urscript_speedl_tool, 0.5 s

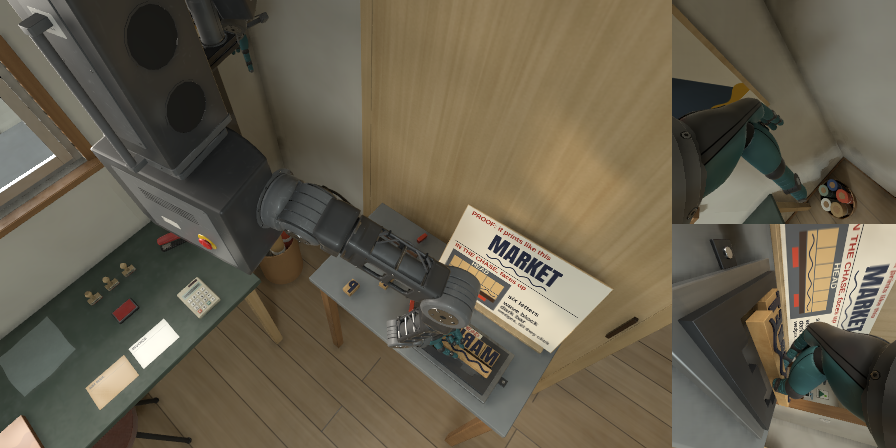R 285 1248 332, 61 61 -51, 66 -3 75, 9, tips 16 30 124, 17 63 125, 7 45 63, -11 44 55. L -342 774 1117, 2 100 1, 51 0 -86, 96, tips 15 12 123, 21 -106 124, 4 -106 125, -13 -107 122. Base. Camera 1300, -5 84 54, 100 6 0

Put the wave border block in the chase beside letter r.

speedl(in_tool([0.017, 0.001, 0.001, 0.00, 0.02, 0.00]), a=5) # right
rq_move(255) # right
set_thumb([0.000, 0.000, 0.000]) # right
set_index([0.000, 0.000, 0.000]) # right
set_middle([0.000, 0.000, 0.000]) # right
set_ring([0.000, 0.000, 0.000]) # right
speedl(in_tool([0.000, 0.000, 0.000, 0.00, 0.00, 0.00]), a=5) # left
rq_move(0) # left
set_thumb([0.000, 0.000, 0.000]) # left
set_index([0.000, 0.000, 0.000]) # left
set_middle([0.000, 0.000, 0.000]) # left
set_ring([0.000, 0.000, 0.000]) # left
set_base([0.000, 0.000, 0.000])
